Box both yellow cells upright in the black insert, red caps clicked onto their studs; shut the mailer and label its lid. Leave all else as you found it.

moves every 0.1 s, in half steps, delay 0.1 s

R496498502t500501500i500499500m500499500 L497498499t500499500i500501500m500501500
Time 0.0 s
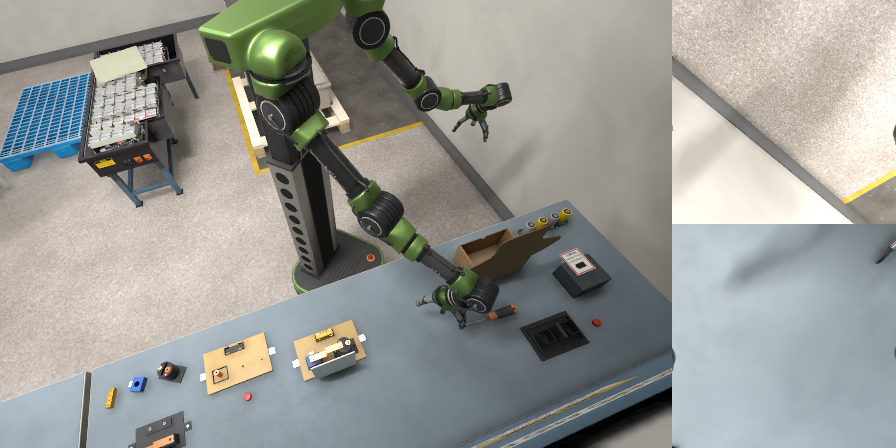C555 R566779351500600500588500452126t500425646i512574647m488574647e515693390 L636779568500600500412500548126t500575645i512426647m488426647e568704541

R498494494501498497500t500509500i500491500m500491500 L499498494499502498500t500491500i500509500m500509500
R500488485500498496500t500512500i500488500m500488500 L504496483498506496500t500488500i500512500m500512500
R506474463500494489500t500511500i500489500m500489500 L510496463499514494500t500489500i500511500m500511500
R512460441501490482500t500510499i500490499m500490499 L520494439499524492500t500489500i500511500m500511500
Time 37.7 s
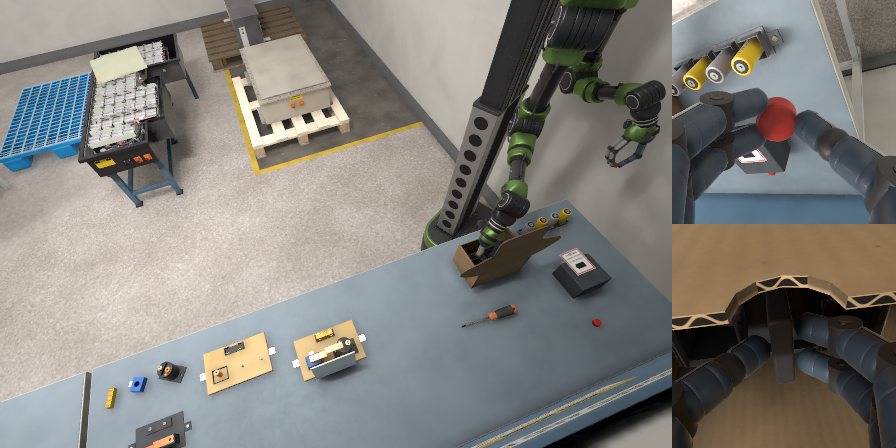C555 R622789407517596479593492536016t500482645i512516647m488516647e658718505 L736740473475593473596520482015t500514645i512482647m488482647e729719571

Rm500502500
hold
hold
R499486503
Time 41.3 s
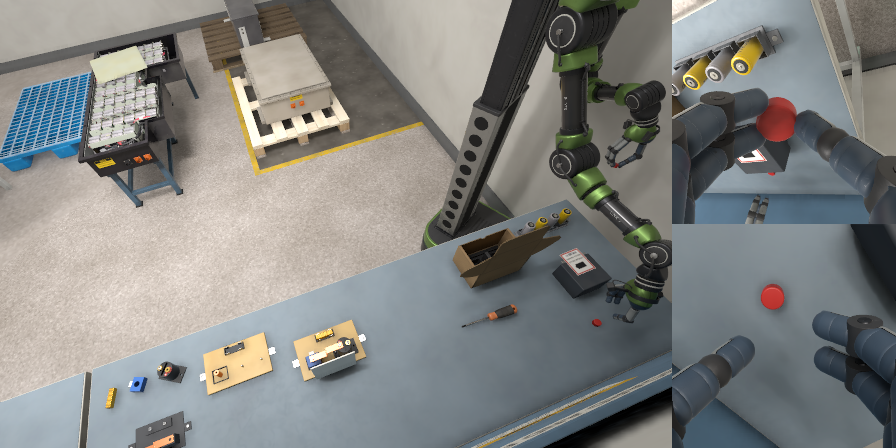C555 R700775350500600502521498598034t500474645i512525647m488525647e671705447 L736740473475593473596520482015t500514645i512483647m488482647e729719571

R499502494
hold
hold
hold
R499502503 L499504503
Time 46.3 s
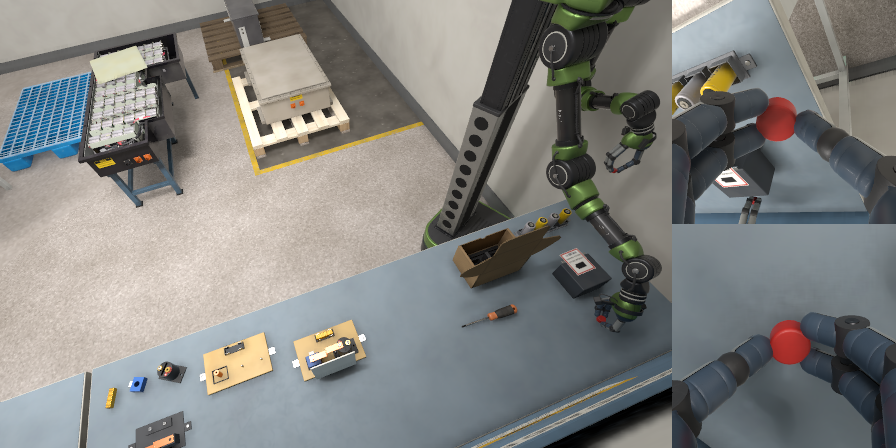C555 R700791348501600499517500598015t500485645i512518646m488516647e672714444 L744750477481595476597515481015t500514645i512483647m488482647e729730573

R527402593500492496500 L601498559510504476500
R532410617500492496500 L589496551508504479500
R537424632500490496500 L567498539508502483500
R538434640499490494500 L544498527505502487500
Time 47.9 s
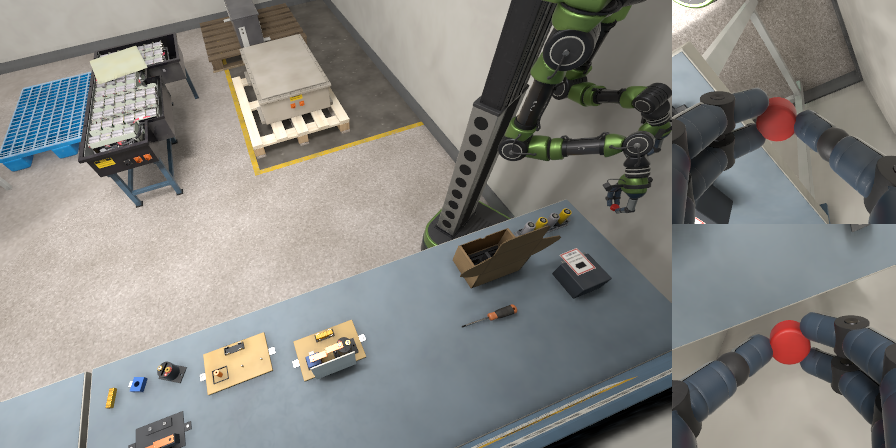C555 R726752436513599499495502600015t500485645i512518646m488516647e649729494 L766750489496598483598500478015t500514645i512483647m488482647e727729578

R510492533
hold
R501498506
hold
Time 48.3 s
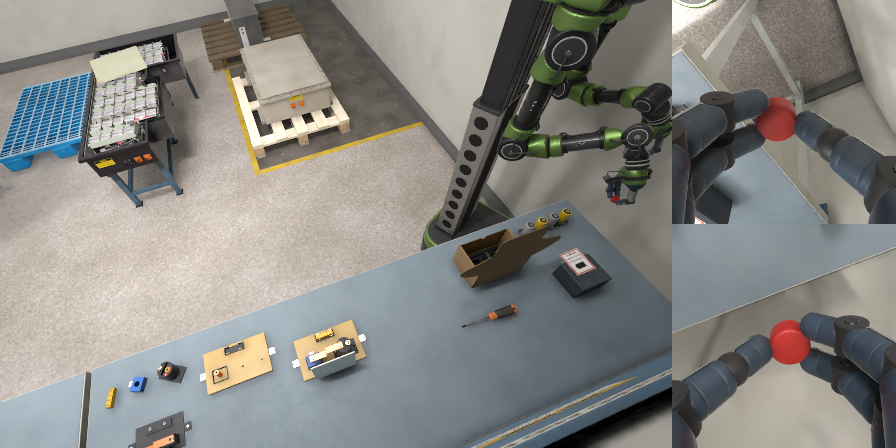C555 R728751441514599500494500600015t500485645i512518646m488516647e648729494 L766750489496598483598500478015t500514645i512483647m488482647e727729578

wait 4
L498500501
hold
hold
hold
B499498499
B495493495
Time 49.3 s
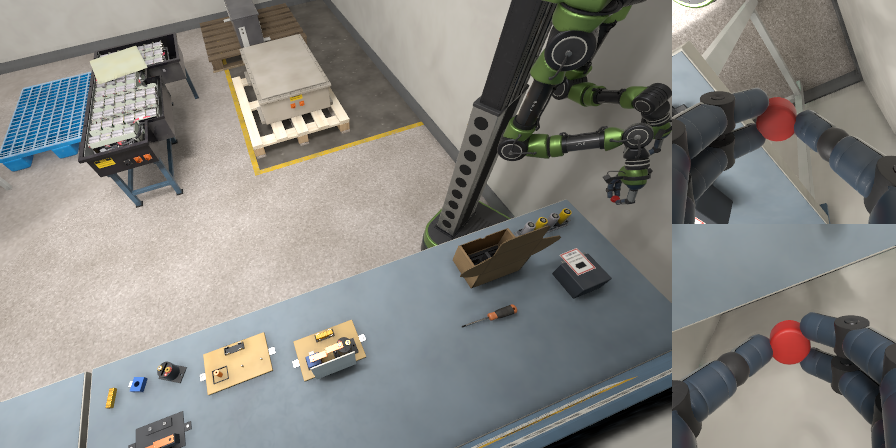C555 R728751441514599501494500600015t500485645i512518646m488516647e648729494 L766750489496598483598500478015t500514645i512483647m488482647e727729578

B490485490
B485477485
B480469480
B475463475
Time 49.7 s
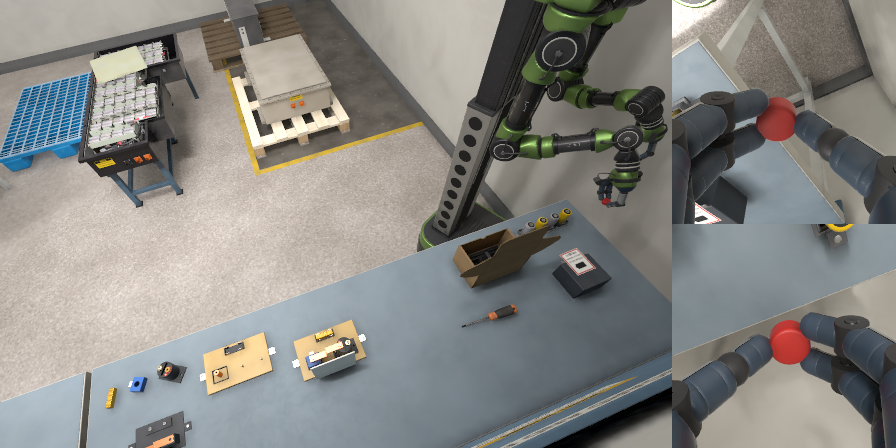C555 R716751438514599500498500600015t500485645i512518646m488516647e639729493 L756750484495598483597500475015t500514645i512483647m488482647e721729575

B471457472
B467453469
B465449466
B463447463
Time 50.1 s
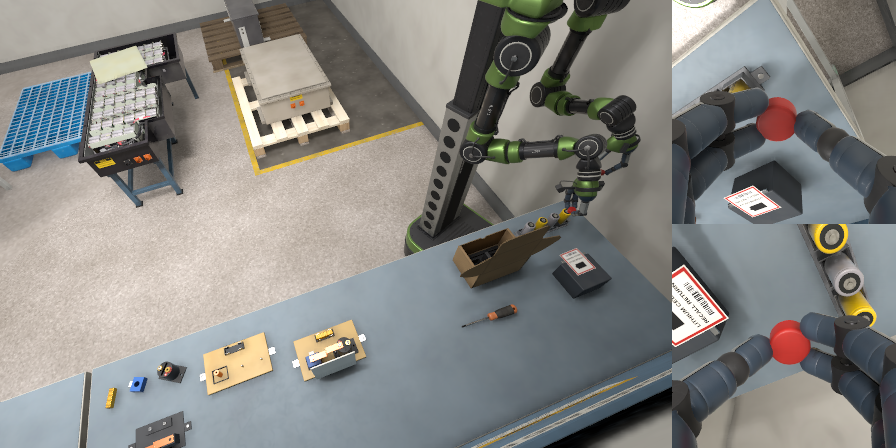C555 R682751430514599499507500600015t500485645i512518646m488516647e613729492 L726750472494598484594500466015t500514645i512483647m488482647e702729567

B462445462
B461444462
B462445463
B463447464
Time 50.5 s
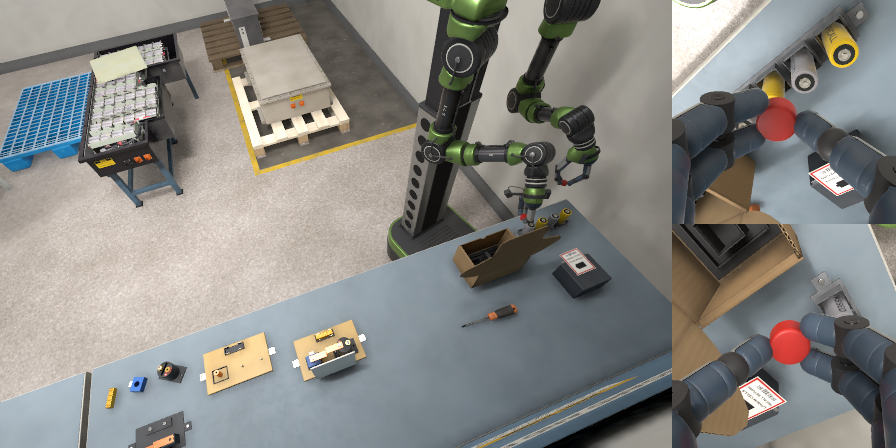C555 R639751425514599497518500598015t500485645i512518646m488516647e579729495 L688750462492598484589500455015t500514645i512483647m488482647e675729558

B465449466
B468453469
Rt500507498i500492497m500493498 B472458472
B475464475
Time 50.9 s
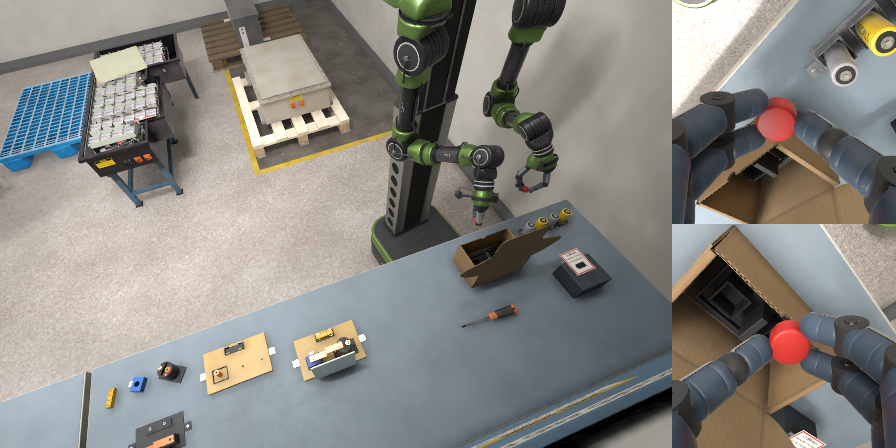C555 R601751424514599496528500596015t500485645i512518646m488516647e547729500 L652750456491599485585500447015t500514645i512483647m488482647e649729553

B480470480
B485478485
B490485490
B495493495
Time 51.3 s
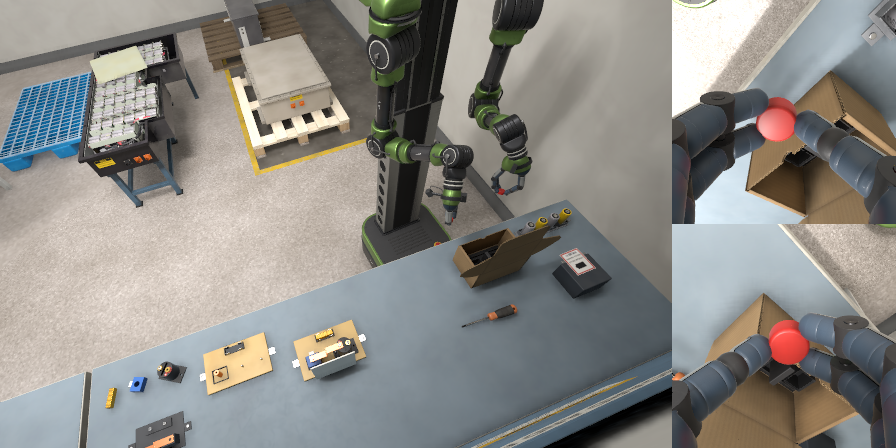C555 R580751426514599495534500594015t500485645i512517646m488516647e528729505 L633750455491599486581499442015t500514645i512483647m488482647e634729552

hold
hold
R514500503501496502500 L513500505500496500500
R525502507500492500500 L523496512500492500500
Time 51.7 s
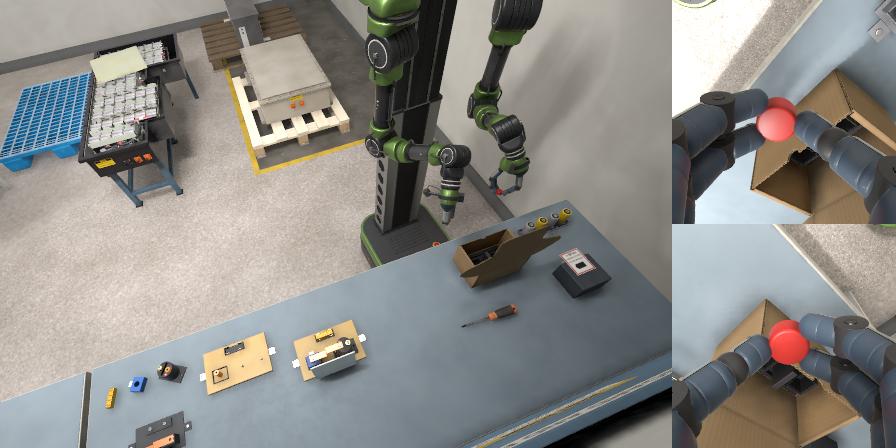C555 R579751426513599495534500594015t500485645i512517646m488516647e526729506 L633750455490598486581500442015t500514645i512483647m488482647e632729552

R551506513501484502500 L545494524498486501500
R578508521501476502500 L571492535498478501500
R613512526502468504500 L604492545498468501500
R638516528500462504500 L627492553498462501500
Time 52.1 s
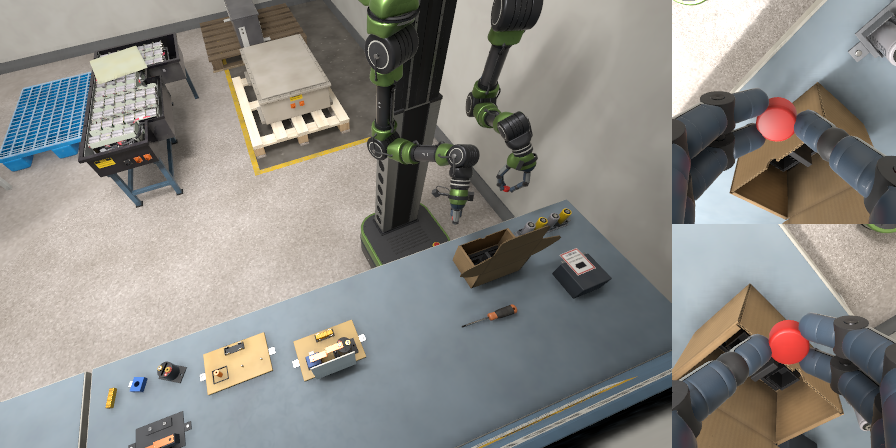C555 R589752428512599497524500597015t500485645i512517646m488516647e528729503 L642749458491598484586500450015t500514645i512483647m488482647e631729555

R652518531500458504500 L641492560498458501500
R656520534501456506500 L644490563497458499500
R656520534501456506500 L644488563497456499500
R656520534500454504500 L642488563497456499500
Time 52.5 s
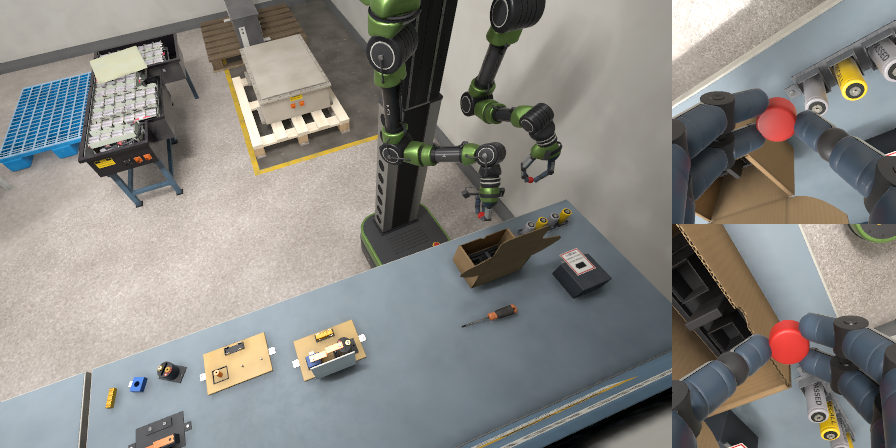C555 R615756433509600500499500600015t500485645i512517646m488516647e539729495 L666748468494598481596501472015t500514645i512483647m488482647e627729558

R656520534500454504500 L642488563497456499500
R655522532499454503500 L644490563497456499500
R655524532499456503500 L646490562497456497500
R655528532499456503500 L646490562497456497500
